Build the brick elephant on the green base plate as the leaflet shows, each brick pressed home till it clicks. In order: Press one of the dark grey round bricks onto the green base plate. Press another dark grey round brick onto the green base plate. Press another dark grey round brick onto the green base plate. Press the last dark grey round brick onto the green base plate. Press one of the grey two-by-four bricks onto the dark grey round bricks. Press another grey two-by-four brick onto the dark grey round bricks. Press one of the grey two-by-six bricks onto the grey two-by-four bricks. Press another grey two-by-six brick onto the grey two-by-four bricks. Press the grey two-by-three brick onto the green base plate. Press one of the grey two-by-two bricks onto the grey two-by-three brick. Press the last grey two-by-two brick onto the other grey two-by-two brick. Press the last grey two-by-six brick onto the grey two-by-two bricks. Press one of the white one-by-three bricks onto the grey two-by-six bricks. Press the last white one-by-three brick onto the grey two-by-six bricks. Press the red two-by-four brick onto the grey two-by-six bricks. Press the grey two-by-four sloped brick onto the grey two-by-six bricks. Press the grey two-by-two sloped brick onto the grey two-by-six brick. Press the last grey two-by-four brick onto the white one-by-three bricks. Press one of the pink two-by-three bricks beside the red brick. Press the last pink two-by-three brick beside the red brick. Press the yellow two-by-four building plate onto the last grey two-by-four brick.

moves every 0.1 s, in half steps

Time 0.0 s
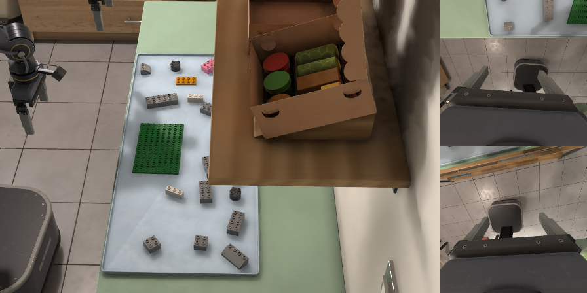C546 R385803569500600500488500401110e320707544 L416803673500600500488500401110e346713688

R498498500 L498498500
B503499501
B512497502
R500500498 L500500498 B525494505
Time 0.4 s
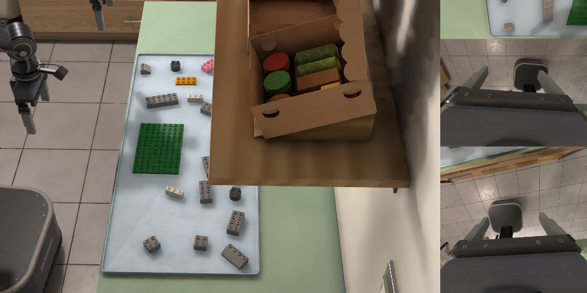C546 R388802568500600500489500401110e322707544 L418803673500600500488500401110e347713688

B538491508
B548488510
B557486511
B564484512
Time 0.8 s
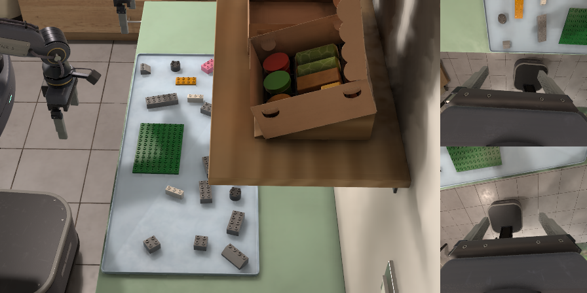C546 R409802564500600500492500400110e342707538 L437803669500600500491500400110e363713683

B565484513
B566484513
B564485513
B558486511
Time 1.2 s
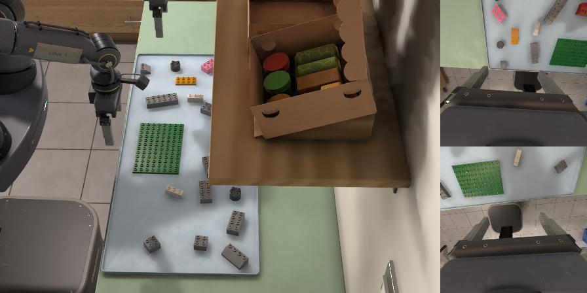C546 R437803559500600500495500400110e371707531 L461803665500600500495500400110e387713676

B550488510
B541490508
B528493506
B515496503
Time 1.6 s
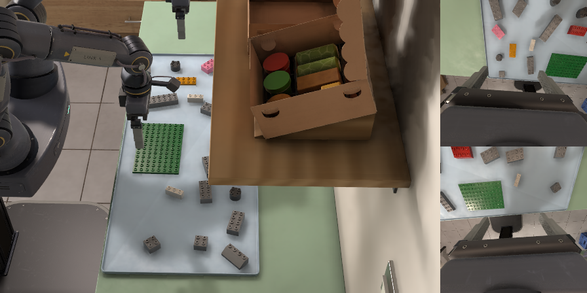C546 R453803557500600500497500400110e389707527 L474803664500600500497500400110e401713673

hold
hold
hold
hold
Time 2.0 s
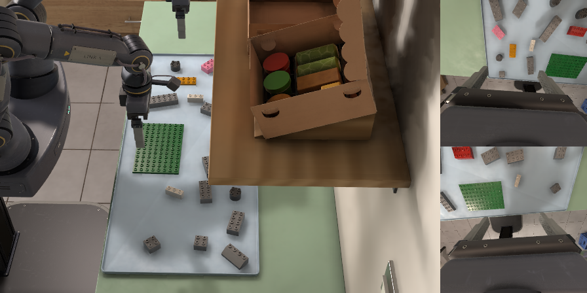C546 R452802557500600500497500400110e390707526 L474803664500600500497500400110e402713672

hold
hold
hold
R510500498500492500460 L493510506500500500460
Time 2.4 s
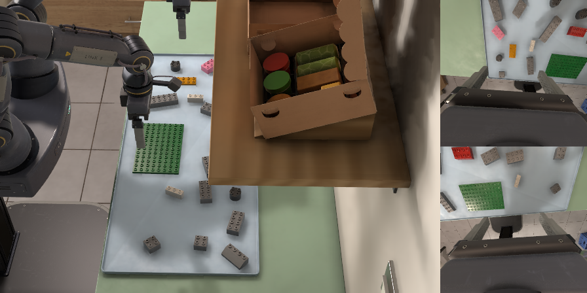C546 R453802557500600500498500400110e391707526 L474803664500600500497500400110e403713672

R528506495500480500460 L489528515500500500460
R554524493500464500460 L486556526500502500460
R574544490500450500500 L482578534
R588560488500442500460 L479594538500502500500
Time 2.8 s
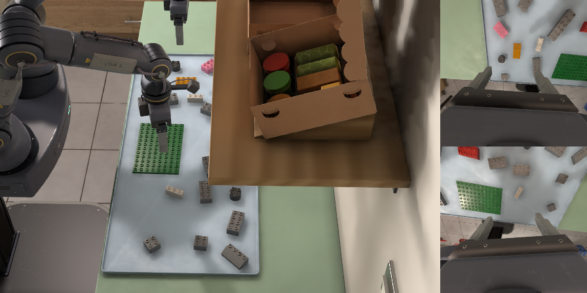C546 R465809555499600500526500403086e400711527 L471816669499600500496500400087e405715674

R587564486500442498460 L479594538500502498460
R583566487501442498465 L478592536500502498464
R583566487501444498500 L478590535502502500500
R585570487500442498500 L480592534502502500500
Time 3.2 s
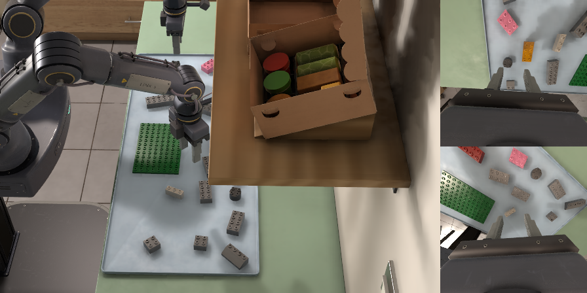C546 R483823553499600500562501421044e418723528 L467836677500600500495500400044e411720678

R583570487500444498500 L483586529
R581572488500444498500 L486564524500502498500
R580570488500446498500 L489538513
R578572489501446498500 L495516505
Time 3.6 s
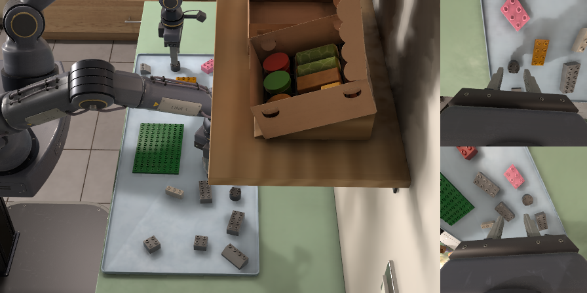C546 R500838550499600500588500452044e433740528 L465848681500600500493500400044e416727681

R571568488501452498500 L498504500
R551554491500466498500
R530534495500480498500 L498498499
R512514499500490498500
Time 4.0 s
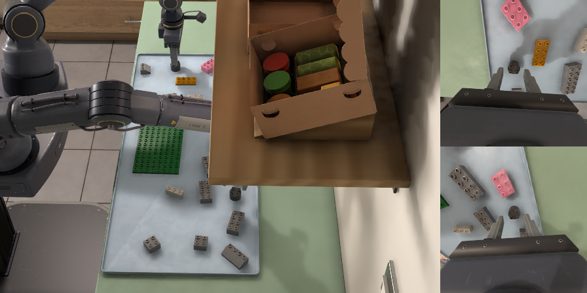C546 R510848549500600500596500472044e440756530 L465848681500600500493500400044e417727681

hold
hold
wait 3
L498498499
L498496499
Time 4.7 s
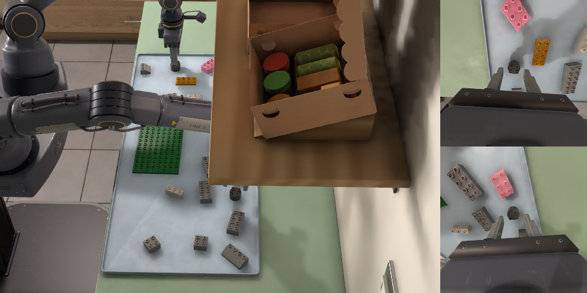C546 R510848549500600500596500473044e441757530 L465848681500600500493500400044e417727681

R498496499
L498498499
R498498499
hold
L498504499
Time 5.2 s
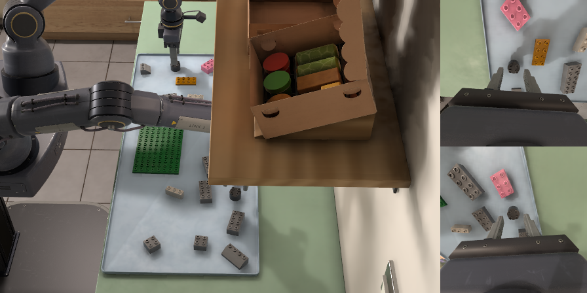C546 R510848549500600500596500473044e441756530 L465848681500600500493500400044e416727681

L498516499
L498528499
L498532499
L498528499
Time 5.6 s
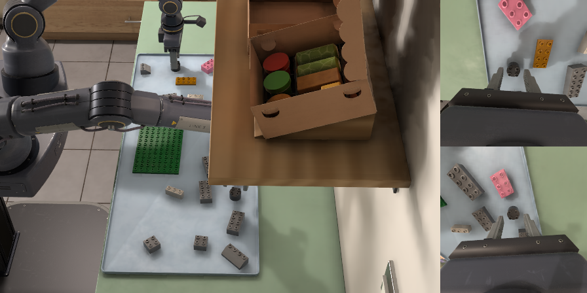C546 R510848549500600500596500473044e441756530 L465853681500600500494500400044e419730681

L498520499
L498512500
hold
L498500500
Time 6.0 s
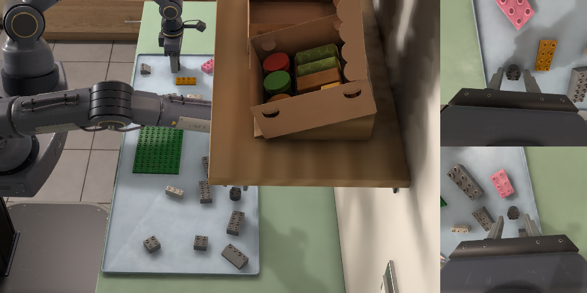C546 R510848549500600500596500473044e441756530 L465856681500600500493500400044e421732682

L498498499500500500460
L498498499500500500460
L498498499500500500460
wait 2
L500498500500500500466
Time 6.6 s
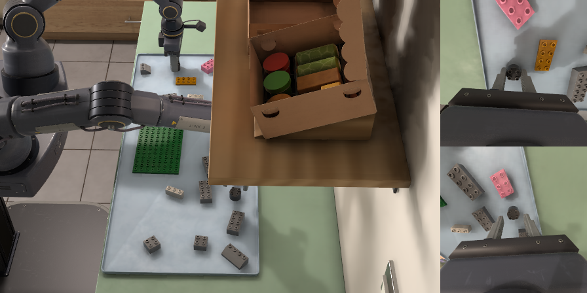C546 R510848549500600500596500473044e441756530 L465856681500600500493500400030e421732681

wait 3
L498500499
hold
hold
L498488500
L497476495
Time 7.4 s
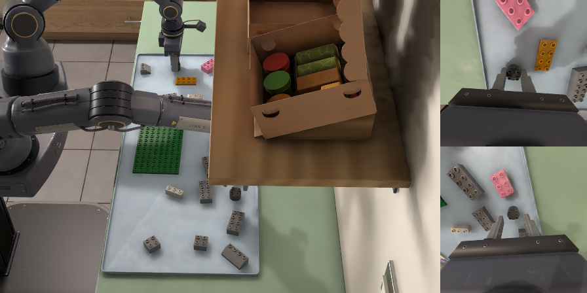C546 R510848549500600500596500473044e441756530 L465856681500600500494500400030e421731682

L493462465
L486458429
L484466403500498500500
L480482389
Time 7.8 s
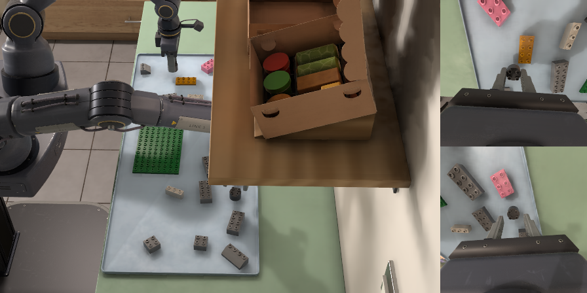C546 R510848549500600500596500472044e441756530 L463849669501600500494500400030e418725675

L480492379
L480496381
L478498382
L479500384500498500500
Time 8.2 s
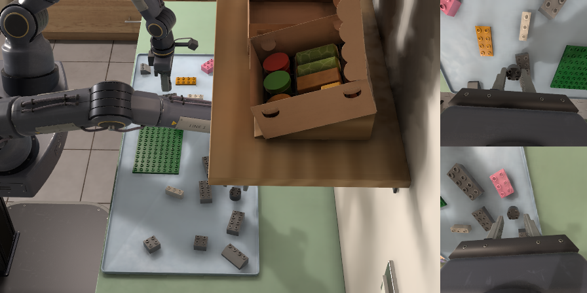C546 R510848549500600500596500473044e441757530 L459848645500600500494500400030e421722660

L478502382
L480504381
L481508385
L481510393e511514431
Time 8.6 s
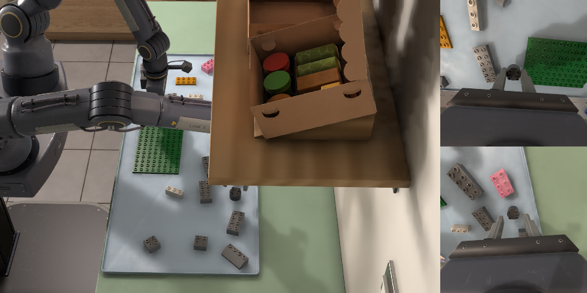C546 R510848549500600500596500473044e441756530 L455849621500600501495501400030e423722644

L484512420
L490510453
L495506481
hold
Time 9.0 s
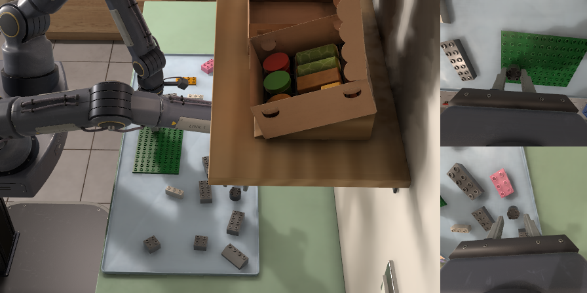C546 R510848549500600500596500473044e441756530 L453851609500600500495500400030e424724635

hold
hold
hold
hold
L499500502
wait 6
R496510501 L496506501500498498500
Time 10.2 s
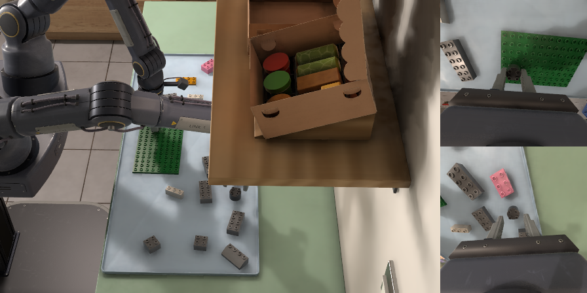C546 R510848549500600500596500473044e441756530 L453851609500600500495500400030e424724636

R494524501 L496512501
R494532501 L496512501
R496530501 L498506500
R498522500
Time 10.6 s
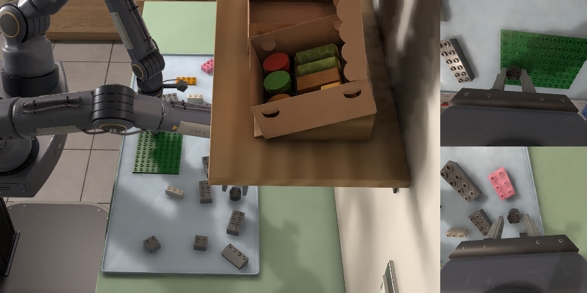C546 R509854549500600500596500473044e442759530 L453853609501600500496500400030e425725634

R498518500500500500460 L498502500
R498510500500500500460 L498506500
R498502500500500500460 L498512500
R500498500 L499514502
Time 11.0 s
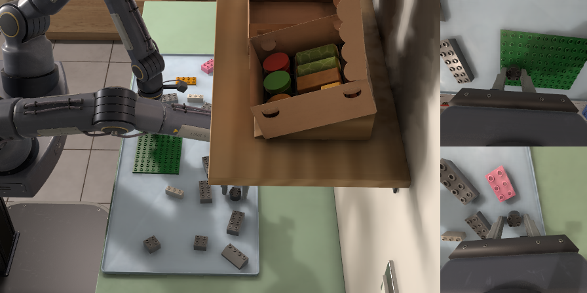C546 R509856549500600500596500473041e442761530 L453854609501600500496500400030e425726634

R500500500500500500460 L499518502
hold
hold
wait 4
L498506500
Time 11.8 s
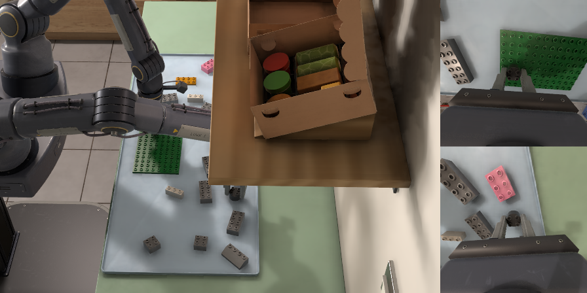C546 R509856549500600500596500473030e442762531 L453855609501600500496500400030e426726634

L498500500498498500515
L498498500498498500513
hold
L496498501
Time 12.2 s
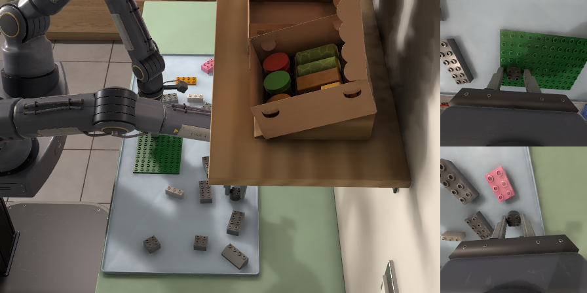C546 R510856549500600500596500473030e442761530 L453855609501600499497499400045e426726634

R496498501 L496496501
R496488501 L498486500
R493474504 L502474501500502500500
R470460522500496498500 L525460510500508500500
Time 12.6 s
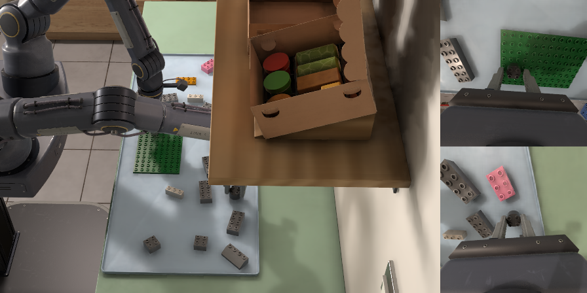C546 R509854549500600500596500473030e442759530 L453852609501600499496499400043e424725635

R443456543500494500500 L554454517500516500500
R421464563500490500500 L584462528500524500500
R410478570500490502500 L601480532500528500500
R405488574500490502500 L612492534500532500500
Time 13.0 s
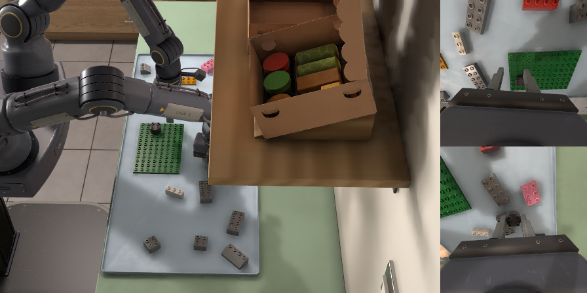C546 R495847560500600500598500478030e436745531 L468845614501600499481499402043e427726645

R403492574500490500500 L612494534502532500500
R405496572500488500500 L610498534502532500500
R403498574500488502500 L612500534500532498500
R403502574500488502500 L612502534500532498500
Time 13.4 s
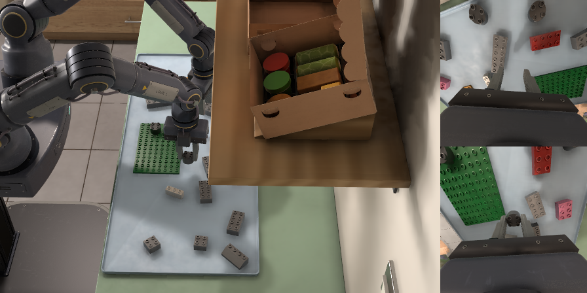C546 R476846575500600500599500486030e431735537 L492845621500600499459499409043e436738650

R407504571500490500500e487478536 L610504534500532498500
R407508571500490500500 L609508532501530498500
R414514567500490502500 L604510529501528498500
R436518547500492502500 L575512520500522498500
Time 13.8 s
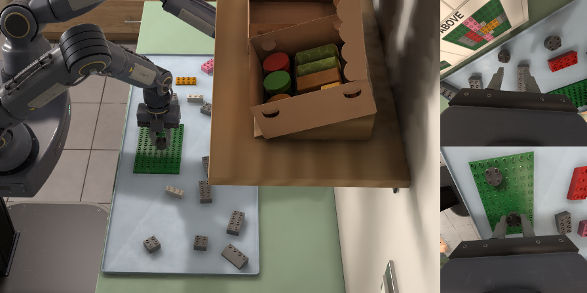C546 R457848590500600500600500493030e428731547 L514846628500600500441500419043e445757650

R461518526 L545512513500514498500
R480510511 L520506505
hold
hold
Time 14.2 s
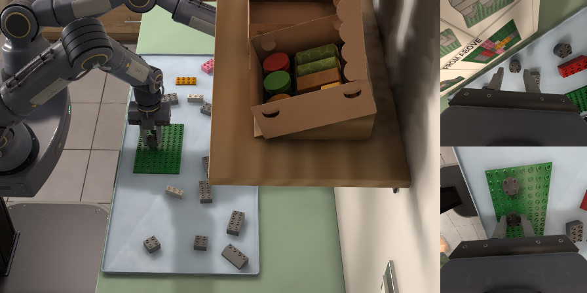C546 R452851593500600500600500495030e428731550 L520848630500600499436500423043e447765648

hold
R500500500
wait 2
L497498497
hold
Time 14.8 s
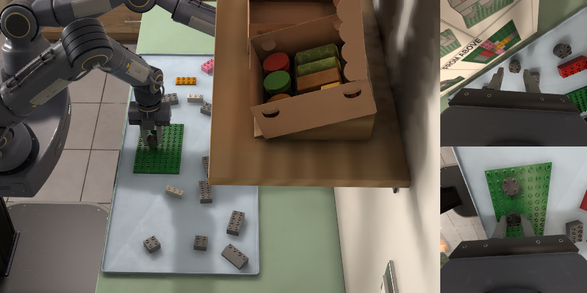C546 R452851593500600500600500495030e428731550 L520848630501600499436500423043e447765648

hold
hold
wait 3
R498506500500496500500 L498512499
R500512500 L496524499
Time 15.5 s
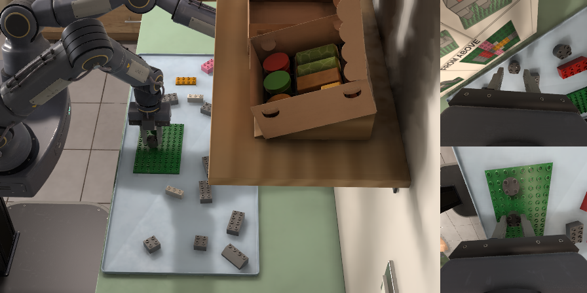C546 R452852593499600500600501496030e428731550 L520850629501600499436500423043e447765648

R500512500 L496532499
R500506500501498498500 L498528500
R498504500 L498524499
L498518499500500500460
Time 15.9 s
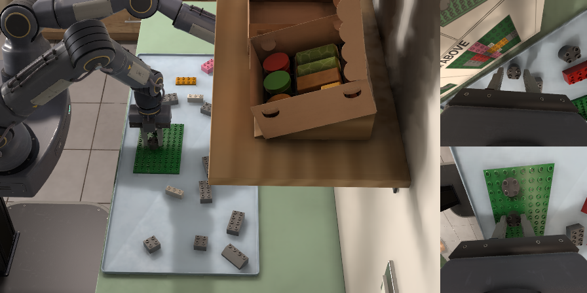C546 R453853593500600501600500498030e429732551 L520856629500600499436500423043e448769647

R498506499 L498508500500500500460
R498510500 L498502500500500500460
R498514499
R498518499 L498500499
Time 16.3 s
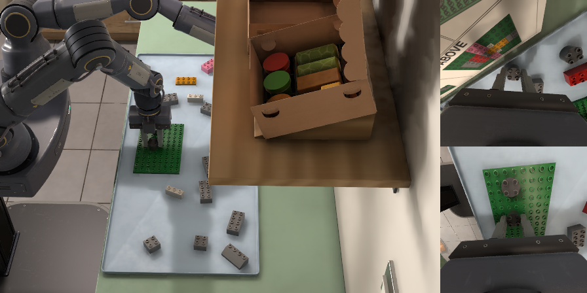C546 R453855593501600501600499497030e429733552 L520856629500600499436500423031e448770647

L498500499500500500469
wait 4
R498506499
R498500499500500500514
R498498499500500500513
